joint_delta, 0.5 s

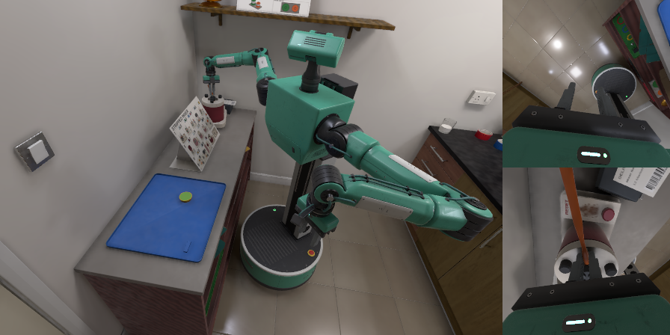R joints 73 121 -93 72 -67 84 -130, 114 -856 207, 4 19 -98, -98 22 0, 11. L joints -2 91 17 126 99 -101 37, 390 446 314, -1 0 -100, 0 -100 0, 42. Torso joints 659. Base. Camera 783 695 900, -44 -64 -63, -85 52 7

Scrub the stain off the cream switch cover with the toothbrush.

R492478508385509540416490 L499502500500501502500500 B500500500
